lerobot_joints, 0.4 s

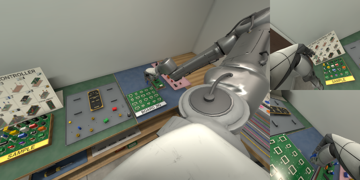R joints 71 104 -121 122 -3 -19 103, 483 -479 104, 4 1 -100, 100 6 4, 1, tips 16 37 134, 17 60 136, 7 48 69, -11 46 62. L joints 52 73 -16 126 73 -100 54, 579 344 417, 0 0 -100, -100 0 0, 104, tips 9 10 133, 25 -112 135, 6 -113 135, -11 -113 131. Torso joints 820. Base. Head -39 48. Camera 115 -51 637, 51 -42 -75, -63 -77 0
{"right_j1.pos": 71.5, "right_j2.pos": 103.9, "right_j3.pos": -121.0, "right_j4.pos": 121.8, "right_j5.pos": -3.1, "right_j6.pos": -19.2, "right_j7.pos": 103.4, "right_grip.pos": 1, "right_thumb_x.pos": 16.3, "right_thumb_y.pos": 36.8, "right_thumb_z.pos": 134.5, "right_index_x.pos": 17.2, "right_index_y.pos": 60.5, "right_index_z.pos": 136.2, "right_middle_x.pos": 7.1, "right_middle_y.pos": 48.3, "right_middle_z.pos": 69.3, "right_ring_x.pos": -11.4, "right_ring_y.pos": 46.3, "right_ring_z.pos": 61.5, "left_j1.pos": 52.2, "left_j2.pos": 73.4, "left_j3.pos": -16.2, "left_j4.pos": 126.2, "left_j5.pos": 73.4, "left_j6.pos": -99.7, "left_j7.pos": 53.9, "left_grip.pos": 100, "left_thumb_x.pos": 8.8, "left_thumb_y.pos": 9.9, "left_thumb_z.pos": 133.1, "left_index_x.pos": 24.9, "left_index_y.pos": -112.5, "left_index_z.pos": 134.8, "left_middle_x.pos": 6.5, "left_middle_y.pos": -112.6, "left_middle_z.pos": 135.3, "left_ring_x.pos": -11.4, "left_ring_y.pos": -113.3, "left_ring_z.pos": 131.3, "t1.pos": 820.4, "forward.pos": 0.0, "left.pos": 0.0, "turn_left.pos": 0.0, "pan.pos": -39.3, "tilt.pos": 48.3}

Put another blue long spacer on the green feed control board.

{"right_j1.pos": 64.6, "right_j2.pos": 110.0, "right_j3.pos": -118.4, "right_j4.pos": 114.9, "right_j5.pos": -18.4, "right_j6.pos": -11.3, "right_j7.pos": 119.1, "right_grip.pos": 0, "right_thumb_x.pos": 16.3, "right_thumb_y.pos": 46.0, "right_thumb_z.pos": 132.4, "right_index_x.pos": 18.2, "right_index_y.pos": 52.2, "right_index_z.pos": 133.6, "right_middle_x.pos": 7.1, "right_middle_y.pos": 47.7, "right_middle_z.pos": 69.5, "right_ring_x.pos": -11.5, "right_ring_y.pos": 45.8, "right_ring_z.pos": 61.9, "left_j1.pos": 52.3, "left_j2.pos": 73.4, "left_j3.pos": -16.3, "left_j4.pos": 126.1, "left_j5.pos": 73.3, "left_j6.pos": -99.7, "left_j7.pos": 53.8, "left_grip.pos": 100, "left_thumb_x.pos": 8.8, "left_thumb_y.pos": 9.9, "left_thumb_z.pos": 133.1, "left_index_x.pos": 24.9, "left_index_y.pos": -112.5, "left_index_z.pos": 134.8, "left_middle_x.pos": 6.5, "left_middle_y.pos": -112.6, "left_middle_z.pos": 135.3, "left_ring_x.pos": -11.4, "left_ring_y.pos": -113.3, "left_ring_z.pos": 131.3, "t1.pos": 820.3, "forward.pos": 0.0, "left.pos": 0.0, "turn_left.pos": 0.0, "pan.pos": -39.2, "tilt.pos": 48.3}
